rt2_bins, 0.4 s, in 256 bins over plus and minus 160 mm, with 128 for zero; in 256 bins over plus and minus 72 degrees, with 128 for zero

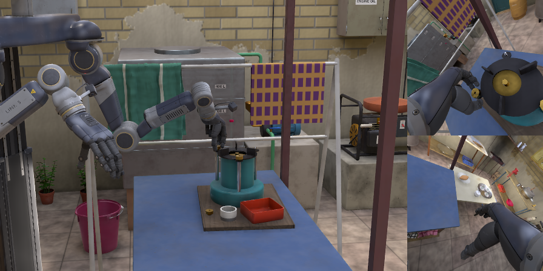R 464 -204 331, 0 0 -100, 100 0 0, 96, tips 15 -12 123, 21 106 124, 4 106 125, -13 107 122, -28 104 102. L 427 498 202, 0 0 -100, 11 -99 0, 32, tips 15 -24 124, 24 -71 125, 6 -71 125, -9 -41 62, -21 -40 56. Base. Camera 1268 -1162 735, -46 85 -26, 88 48 -1

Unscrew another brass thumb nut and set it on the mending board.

0 128 128 128 128 128 128 0 128 128 128 128 128 128 128 128 128 128 128 128 128 128 128 128 127 128 127 128 45 171 128 128 128 128 128 128 128 128 128 127 128 129 128 129 131 128 128 128
